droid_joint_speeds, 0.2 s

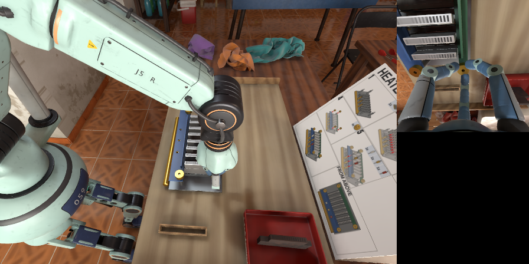R joints 1 24 93 0 53 33, 505 -5 90, 0 0 -100, 83 -55 0, 18, tips 0 -17 147, 18 3 145, -12 12 146. Torso joints 217. Base. Camera 488 -250 566, -6 63 -77, 100 5 -3

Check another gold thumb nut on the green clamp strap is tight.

[0.00, 0.00, 0.00, 0.00, 0.00, 0.00, 0.84, 0.000, -0.037, 0.011, 0.048, 0.008, 0.010, -0.034, 0.033, 0.011, 0.000, 0.000, 0.000, 0.00]
